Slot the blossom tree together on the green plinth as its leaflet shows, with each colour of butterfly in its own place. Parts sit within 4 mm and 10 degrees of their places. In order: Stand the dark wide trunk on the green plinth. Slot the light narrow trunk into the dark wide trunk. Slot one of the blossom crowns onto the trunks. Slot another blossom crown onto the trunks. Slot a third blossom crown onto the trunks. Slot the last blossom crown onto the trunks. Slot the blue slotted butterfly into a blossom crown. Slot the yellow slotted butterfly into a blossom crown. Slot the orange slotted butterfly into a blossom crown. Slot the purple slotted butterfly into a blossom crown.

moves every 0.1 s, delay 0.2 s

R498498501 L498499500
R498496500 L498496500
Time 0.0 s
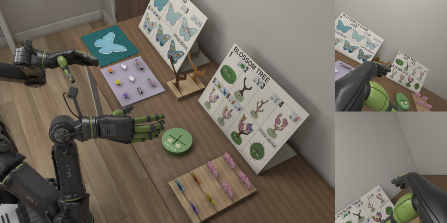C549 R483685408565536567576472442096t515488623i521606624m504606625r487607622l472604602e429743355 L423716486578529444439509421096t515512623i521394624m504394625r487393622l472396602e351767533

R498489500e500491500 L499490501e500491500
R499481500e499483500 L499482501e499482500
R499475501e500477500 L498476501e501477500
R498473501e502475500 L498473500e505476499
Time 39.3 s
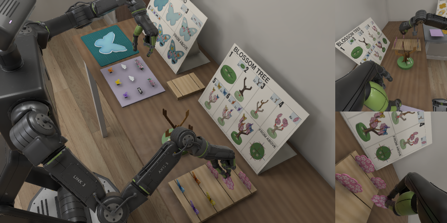C549 R546752404532584456588492547000t515541625i517554626m507544565r490542558l478542552e459737363 L474721520475588460413497549029t515483624i515423626m506457574r490460566l479461559e404717572

R480467535501493499500
R479473538501493499500
R477478541500493500500
R477480542500494500500
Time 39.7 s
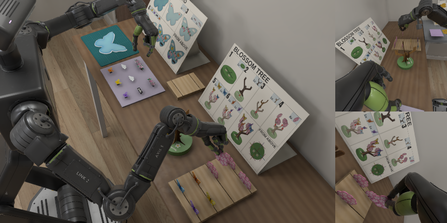C549 R538738419538584461582489556000t515541625i517554626m507544564r490542558l478542552e464735368 L474721520475588460413497549029t515483624i515423626m506457574r490460566l479461559e404717572

R477481542501494499500
R476481542501493499500
R476482542501493499500e512493528
R476483543501494499500
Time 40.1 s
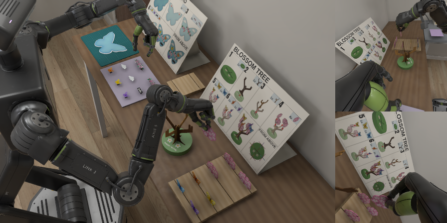C549 R528730438542584466576488564000t515541625i517554626m507544564r490542558l478542552e469734380 L474721520475588460413497549029t515483624i515423626m506457574r490460566l479461559e404717572

R476488543501493499500
R477495542501493499500
R480506537501494500500
R483515529501495500500
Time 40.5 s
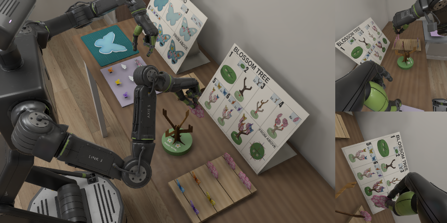C549 R519725457547583471569486571000t515541625i517554626m507544564r490542558l478542552e473732394 L474721520475588460413497549029t515483624i515423626m506457574r490460566l479461559e404717572

R490517516
R496514506501499500500
R499508501
hold
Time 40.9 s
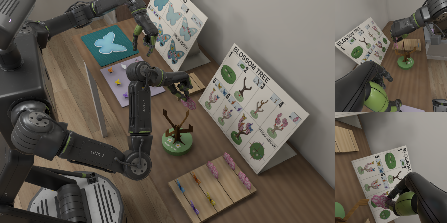C549 R514732467548584474565485574000t515541625i517554626m507544564r490542558l478542552e471736398 L474721521475588460413497549029t515483624i515423626m506457574r490460566l479461559e404717572

R499499498
hold
R499499499
R500502499
R500506500499499500500
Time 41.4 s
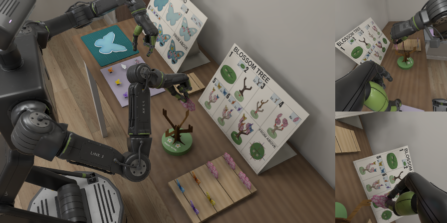C549 R514733466548584474565485574000t515541625i517554626m507544564r490542558l478542552e471736398 L474721520475588460413497549029t515483624i515423626m506457574r490460566l479461559e404717572

R499508500
R499508499
R499507499
R499507499
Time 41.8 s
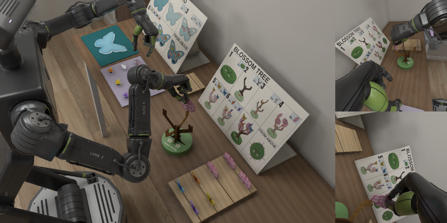C549 R514736467548584474565486575000t515541625i517554626m507544564r490542558l478542552e470738397 L474721520475588460413497549029t515483624i515423626m506457574r490460566l479461559e404717572

R499508499
R499508499
R499507499
R499507499
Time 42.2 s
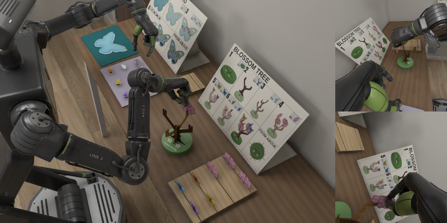C549 R514740467548584474565486575000t515541625i517554626m507544564r490542558l478542552e468740396 L474721520475588460413497549029t515483624i515423626m506457574r490460566l479461559e404717572

R499506499
R500503499
R500501499
hold
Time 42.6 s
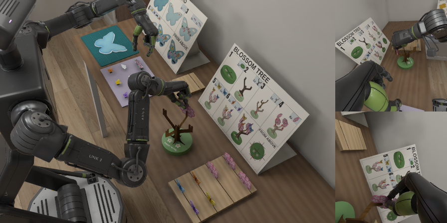C549 R514743467548584474565486575000t515541625i517554626m507544564r490542558l478542552e467741395 L474721520475588460413497549029t515483624i515423626m506457574r490460566l479461559e404717572

hold
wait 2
R499499498
R499499497
hold
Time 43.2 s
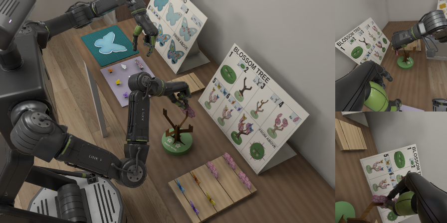C549 R514743467548584474565486575000t515541625i517554626m507544564r490542558l478542552e467741395 L474721520475588460413497549029t515483624i515423626m506457574r490460566l479461559e404717572

hold
hold
Rt500503499i500496499
Rt500499500i500499500
Rt500498500i500502500
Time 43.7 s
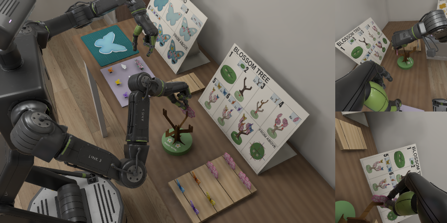C549 R514743466548584474565486575000t515541625i516554626m507544564r490542558l478542552e467741395 L474721521475588460413497549029t515483624i515423626m506457574r490460566l479461559e404717572

Rt500496500i500504500
Rt500490500i499510499m500500502r500500502l500500501
Rt500481499i498522499m500499506r500499504l501498503
Rt501486500i499516498m500500506l500499503
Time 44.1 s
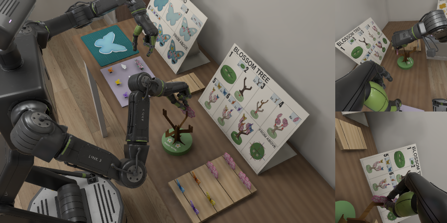C549 R514743466548584474565486575000t515536625i516556627m506544565r490541558l478542552e467741395 L474721520475588460413497549029t515483624i515423626m506457574r490460566l479461559e404717572

Rt500492500i499508499m500500502r500500504l501497504
Rt500499500m500500502r500501503
Rm500500502r500500502l501499503
Ri500499500r500500502
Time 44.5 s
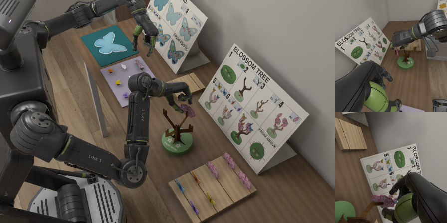C549 R514743466548584474565486575020t515523624i515571625m507544570r490541563l479539557e467741395 L474721520475588460413497549029t515483624i515423626m506457574r490460566l479461559e404717572

Rm500500502
R498495500m500500502r500500502l500500501
R494486502r500499501
R499479496500502500500m500500502
R511475483500505500500
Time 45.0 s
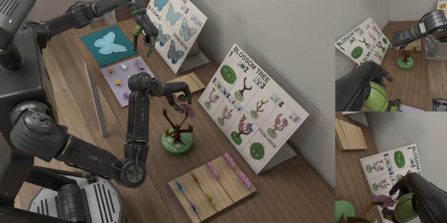C549 R514742466548584474565486575019t515523624i515571625m507543573r490541566l479539559e468740396 L474721520475588460413497549029t515483624i515423626m506457574r490460566l479461559e404717572

R523482471499506501500
R532495464499507501500
R535507461499508501500
R535514461499508501500e497498475
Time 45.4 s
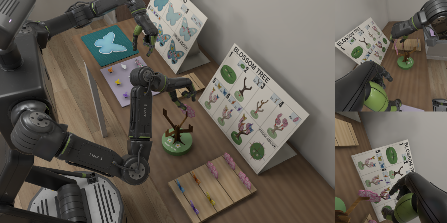C549 R520734458546584470570487570019t515523624i515571625m507543574r490540566l479539559e470736392 L474721521475588460413497549029t515483624i515423626m506457574r490460566l479461559e404717572

R535516462499508500500
R534517462500508500500
R533517463500508500500
R533517463499508501500
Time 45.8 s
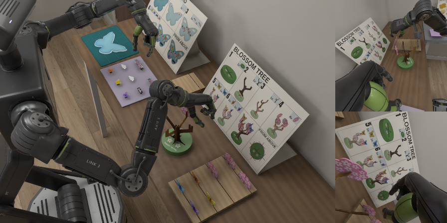C549 R536740441540584463578489561019t515523624i515571625m507543574r490540566l479539559e469736382 L474721520475588460413497549029t515483624i515423626m506457574r490460566l479461559e404717572

R534518462499508501500
R534519463499507500500
R532520464499507500500
R530521467499507500500
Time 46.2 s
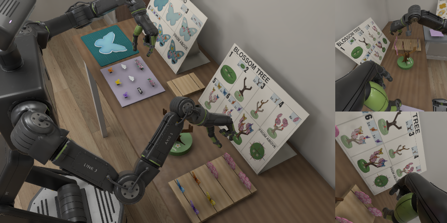C549 R551749424534584458586491551019t515523624i515571625m507543574r490540566l479539559e468735378 L474721520475588460413497549029t515483624i515423626m506457574r490460566l479461559e404717572

R523521474499505500500
R513519485500503499500
R504513494
R500505498
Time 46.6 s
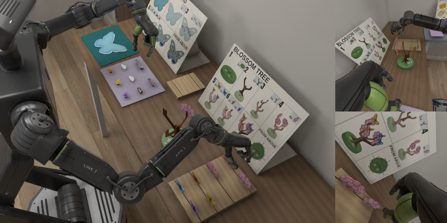C549 R563760411529584454590493543019t515523624i515571625m507543574r490540566l479539559e468735378 L474721520475588460413497549029t515483624i515423626m506457574r490460566l479461559e404717572

hold
R499499500
hold
R499502500t500505500i500496500
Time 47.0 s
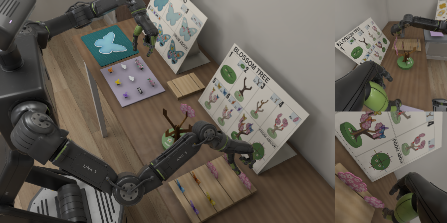C549 R564761410529584454590492543019t515523624i515571625m507543574r490540566l479539559e467736378 L474721520475588460413497549029t515483624i515423626m506457574r490460566l479461559e404717572

R499506499
R500510498i500496500
R501513498t500504500i500495500
R501513498500499500500t500504500
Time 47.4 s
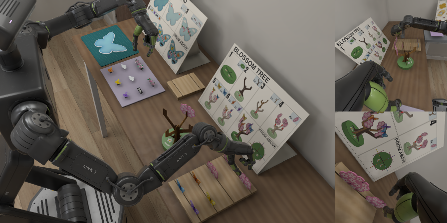C549 R564764410529584454590492543012t515528624i515567625m507543574r490540566l479539559e467737378 L474721520475588460413497549029t515483624i515423626m506457574r490460566l479461559e404717572

R501512497t500504500i500495500
R500508497t500504500i501495500
Rt500504500i501495500
Rt500504500i501495500
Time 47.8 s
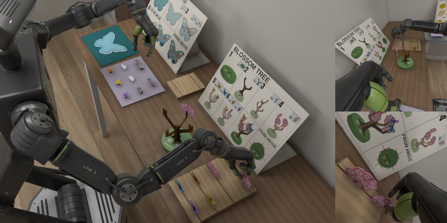C549 R565770409530584454590492544005t515532624i515562625m507543574r490540566l479539559e466738378 L474721520475588460413497549029t515483624i515423626m506457574r490460566l479461559e404717572

R499498500t500504500i500495500
Rt500504500i500495500
Rt500504500i501495500
Rt500504500i501495500
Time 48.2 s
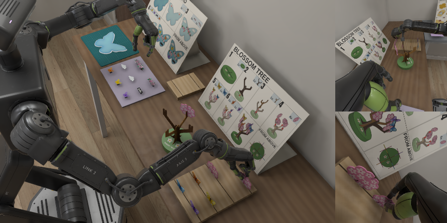C549 R565770408530584454590492544000t515537624i516556626m507543575r490540566l479539559e466738378 L474721520475588460413497549029t515483624i515423626m506457574r490460566l479461559e404717572

Rt500505500
Rt500502499i500497499
Rt501506497i501493497m500500497r500501498l500501499
R499496500t501506497i501492497r500500497l501500497
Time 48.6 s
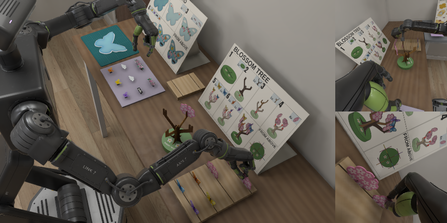C549 R565770409530584454590492544000t515539625i517553626m507543575r490540566l479539559e466738378 L474721520475588460413497549029t515483624i515423626m506457574r490460566l479461559e404717572

R499490500t500508497i501492497m500500497l501501497
R499485500m500500497r500500497
R499485500m500500497r500500497l501501498
R498489500t501508498m500500497l500500498
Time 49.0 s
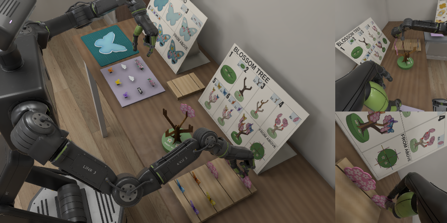C549 R565766409530584454590492543000t515539624i517552625m507544570r490540562l479540556e466737378 L474721520475588460413497549029t515483624i515423626m506457574r490460566l479461559e404717572

R499494499m500500497r500500497l500500498
R499497499
Rm500500497r500501498l500501498
hold
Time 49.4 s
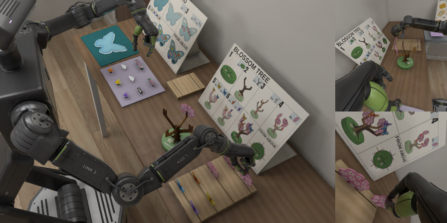C549 R565764409530584454590492544000t515540624i517552625m507544567r490540559l479540554e467736378 L474721520475588460413497549029t515483624i515423626m506457574r490460566l479461559e404717572

hold
Rm500501499r500501499
R499499501
hold
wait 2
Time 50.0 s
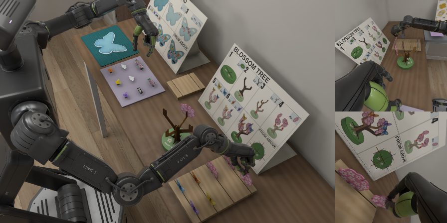C549 R565764409530584454590492543000t515540624i517552625m507545564r490542558l478541552e467736378 L474721520475588460413497549029t515483624i515423626m506457574r490460566l479461559e404717572

R497491501500499500500
R493482503500496500500
R486473507501488500500e499491484
R478469513501481500500e496490476
R471467517501477500500 Le500497501
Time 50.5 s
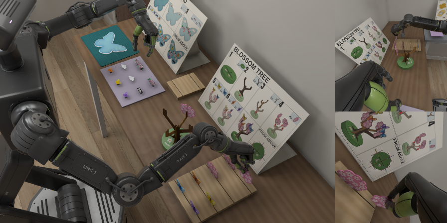C549 R563759410532584456587492548000t515540624i517552625m507545564r490542558l478541552e466734374 L474721520475588460413497549029t515483624i515423626m506457574r490460566l479461559e404717572

R467467520501474500500
R466468522501473500500
R464472524501473500500
R463474525501473500500
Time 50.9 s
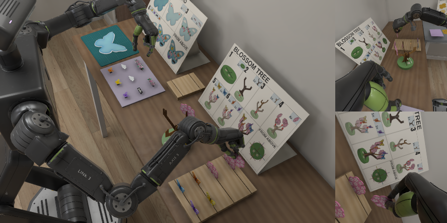C549 R551745418546584471565491575000t515540624i517552625m507545564r490542558l478541552e463730363 L474721520475588460413497549029t515483624i515423626m506457574r490460566l479461559e403716572

R462476525501473500500
R463475524501474500500
R463475525501474500500
R463475525501473500500
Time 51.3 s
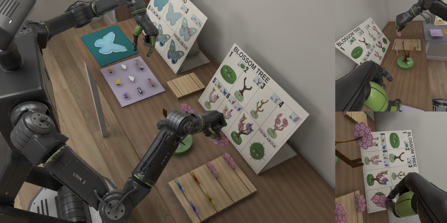C549 R534733431554584495526489596000t515540624i517552625m507545564r490542558l478541552e462726358 L474721520475588460413497549029t515483624i515423626m506457574r490460566l479461559e403716572

R463476525501473501500
R463475525501473501500
R464476525501473500500
R464481525501473500500
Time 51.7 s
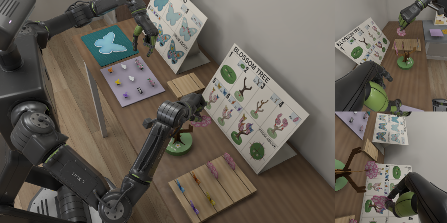C549 R520724442552584515491488599000t515540624i517552625m507545564r490542558l478541552e464723360 L474721520475588460413497549029t515483624i515423626m506457574r490460566l479461559e403716572

R465488525501473500500
R467499524501473500500
R469510523501474501500
R474520519501477501500
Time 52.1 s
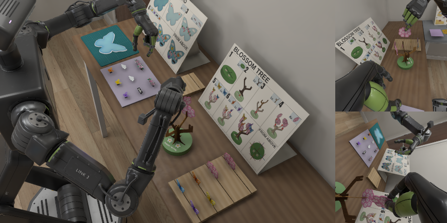C549 R505717453543583535453487587000t515540624i517552625m507545564r490542558l478541552e469723367 L474721520475588460413497549029t515483624i515423626m506457574r490460566l479461559e403716572

R479525515501481500500
R487522508501489500500
R494515503500495500500
R498507500
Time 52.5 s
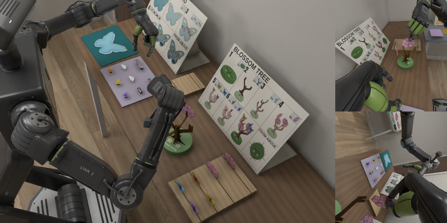C549 R494726462529583548428486568000t515540624i517552625m507545564r490542558l478541552e468730372 L474721520475588460413497549029t515483624i515423626m506457574r490460566l479461559e403716572

hold
hold
hold
R500503498500501501500
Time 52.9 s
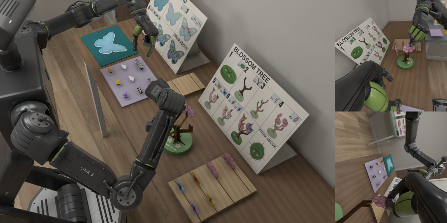C549 R493729462528583549426486566000t515540624i517552625m507545564r490542558l478541552e468730372 L474721520475588460413497549029t515483624i515423626m506457574r490460566l479461559e403716572

R500507497t502508498i501493498r500501499
R500508498499501500500
R499508499
R499509499
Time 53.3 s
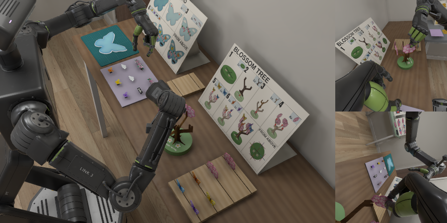C549 R494732461528583548427486567000t515540624i516553626m507545564r490542557l478541552e467732371 L474721520475588460413497549029t515483624i515423626m506457574r490460566l479461559e403716572

R499509499
R499509500
R499509500
R499507500
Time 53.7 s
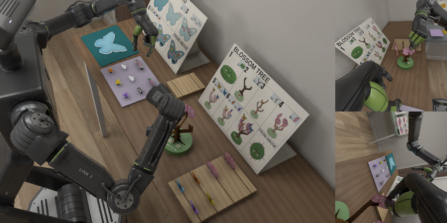C549 R494736461528583547427486567000t515540624i516553626m507545564r490543557l478541552e465733370 L474721520475588460413497549029t515483624i515423626m506457574r490460566l479461559e403716572

R499504500
R499501500
R498500499
hold
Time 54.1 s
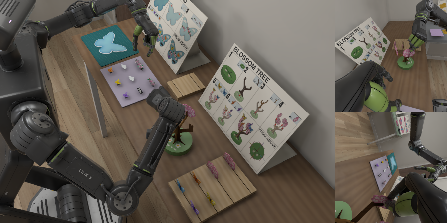C549 R494739461528583547427486567000t515540624i516553626m507545564r490543557l478541552e464735370 L474721520475588460413497549029t515483624i515423626m506457574r490460566l479461559e403716572

hold
Rt501505498i501494498
Rt500502499i500498499
Rt500499500i500501500
Rt500497500i499503500
Rt500495500i499505500
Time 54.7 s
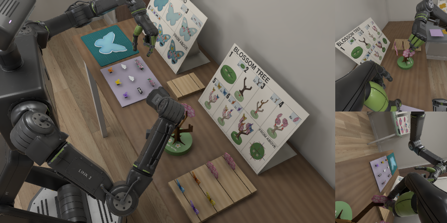C549 R494739461528583547427486567000t515540624i516553626m507545564r490543557l478541552e464735370 L474721520475588460413497549029t515483624i515423626m506457574r490460566l479461559e403716572

R499499500t500483500i498518499m500498503r500500503l500500502
Rt500485500i499516499m500498504r500500504l500499503
Rt500490500i499511500m500500503r500499504
Ri500503500m500500502r499500503
